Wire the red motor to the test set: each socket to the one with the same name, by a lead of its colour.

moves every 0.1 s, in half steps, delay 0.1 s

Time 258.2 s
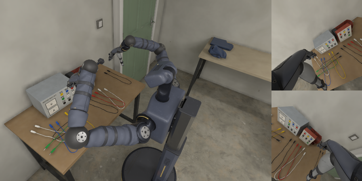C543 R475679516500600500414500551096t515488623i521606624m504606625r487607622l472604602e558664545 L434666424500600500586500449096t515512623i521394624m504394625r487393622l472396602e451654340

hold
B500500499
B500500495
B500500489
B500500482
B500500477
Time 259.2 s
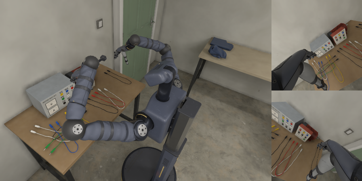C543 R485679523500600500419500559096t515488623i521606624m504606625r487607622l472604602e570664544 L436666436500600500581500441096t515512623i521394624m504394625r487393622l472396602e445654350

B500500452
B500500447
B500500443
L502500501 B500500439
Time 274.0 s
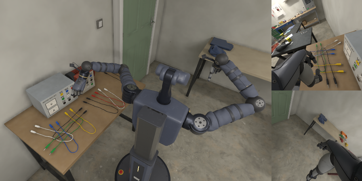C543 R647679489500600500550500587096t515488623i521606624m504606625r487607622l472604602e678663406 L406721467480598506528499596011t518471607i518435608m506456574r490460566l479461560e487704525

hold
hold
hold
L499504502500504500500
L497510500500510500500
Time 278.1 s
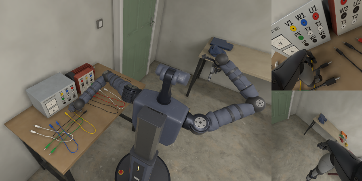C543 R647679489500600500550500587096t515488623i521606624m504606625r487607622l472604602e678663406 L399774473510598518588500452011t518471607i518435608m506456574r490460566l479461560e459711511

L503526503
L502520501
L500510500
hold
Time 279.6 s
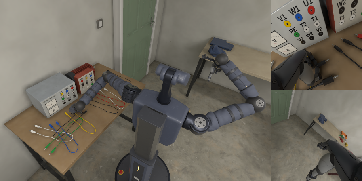C543 R647679489500600500550500587096t515488623i521606624m504606625r487607622l472604602e678663406 L400779474510598518587500451002t518466606i518442608m506456574r490460566l479461560e458712511

Lt500497500i500505500
Lt500501500i500501500
Lt501496498i501504497m500500499r500500498l500500499
Lt501489494i502510493m500500497r500500497l500500497
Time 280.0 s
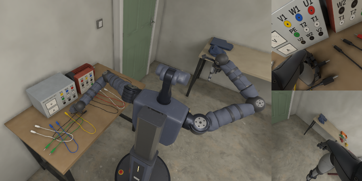C543 R647679489500600500550500587096t515488623i521606624m504606625r487607622l472604602e678663406 L400779474510598518587500451000t518465606i519445608m506456574r490460566l479461560e458712511

Lt502486492i503513491r500500497
L500498500t501491495i501509495m500500497r500500497l501499497
L500486500t501495498i500505498m500500497r500500497
L500472500m500500497r500500497l501499498
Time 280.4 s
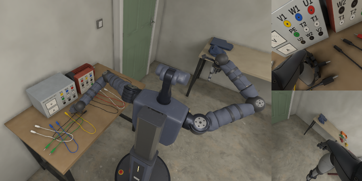C543 R647679489500600500550500587096t515488623i521606624m504606625r487607622l472604602e678663406 L400779474510598518587500451000t517463605i519447607m506456571r490460562l479460556e459712511

L500466500501492498500i501506497m500500497r500500497l500500498
L499468502503484497500m500500497l500500498
L497472510501476496500m500500497r500499497l500500498
L493478515501468496500
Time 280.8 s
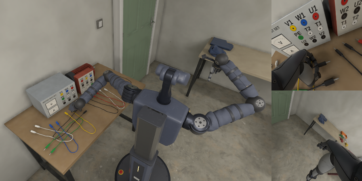C543 R647679489500600500550500587096t515488623i521606624m504606625r487607622l472604602e678663406 L399772474510598519591499458000t517464606i519447608m506456567r490460559l479460553e462711513

L494488513501464496500m500500497l500499498
L497496507501464496500r500499498
L499498504499462494500
L499498504499462494500m500499499r499499499l500499499
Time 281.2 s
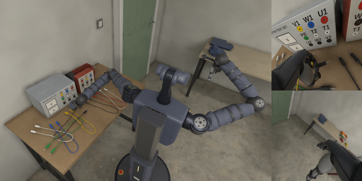C543 R647679489500600500550500587096t515488623i521606624m504606625r487607622l472604602e678663406 L398770477508597522598496479000t517464606i519447608m506456564r490459557l478459551e467709517

L499498504501464496500
L499498504501464496500
L497498503502462494500
L497498503501462493500
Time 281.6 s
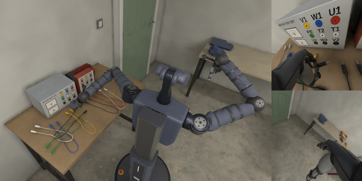C543 R647679489500600500550500587096t515488623i521606624m504606625r487607622l472604602e678663406 L398769478506597525599492510000t517464606i519447608m506455563r490458556l478458551e474705521

L499500504499464494500
L499500507501464496500
L498500506501462496500
L499498504499462494500e515480507
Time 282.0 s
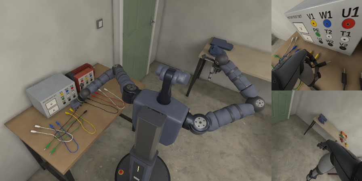C543 R647679489500600500550500587096t515488623i521606624m504606625r487607622l472604602e678663406 L398769479503596527593488534000t517464606i519447608m506455563r490458556l478458551e477702522

L499498504501464493500
L499498504502464494500
L498498506501462496500
L499500504499462494500
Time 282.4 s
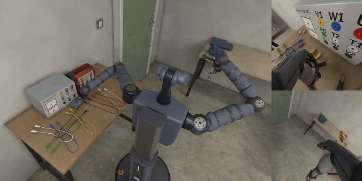C543 R647679489500600500550500587096t515488623i521606624m504606625r487607622l472604602e677664406 L397769480499596528578483560000t517464606i519447608m506455563r490458556l478458551e480695524

L499498504499464494500
L497498503501468496500
L499500504501472496500
L500500503501478496500
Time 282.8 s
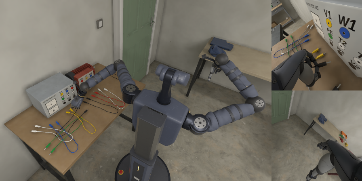C543 R647679489500600500550500587096t515488623i521606624m504606625r487607622l472604602e677664406 L397769481496596527560481578000t517464606i519447608m506455563r490458556l478458551e480692524

L500500503500484497500
L499500502500490500500
L499500502500496500500
hold
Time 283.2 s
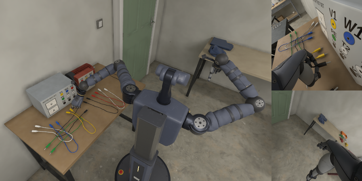C543 R647679489500600500550500587096t515488623i521606624m504606625r487607622l472604602e677664406 L396769481494596527551480583000t517464606i519447608m506455563r490458556l478458551e480693524

hold
hold
L501500498502498501500
L501500498503498505500
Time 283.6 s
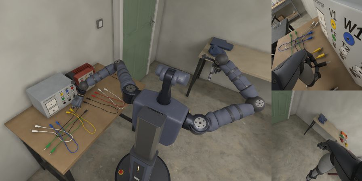C543 R647679489500600500550500587096t515488623i521606624m504606625r487607622l472604602e677664406 L396769481494596527551480584000t517464606i519447608m506455563r490458556l478458551e480693524

L502502501507498508500
L502502501508498509500
L501502498507498511500
L501502498507498511500
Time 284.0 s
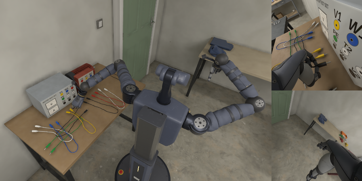C543 R647679489500600500550500587096t515488623i521606624m504606625r487607622l472604602e677664406 L396769481488594531551479583000t517464606i519447608m506455563r490458556l478458551e481692524

L501502498507498511500
L501502498505498509500
L500502500505498507500
hold
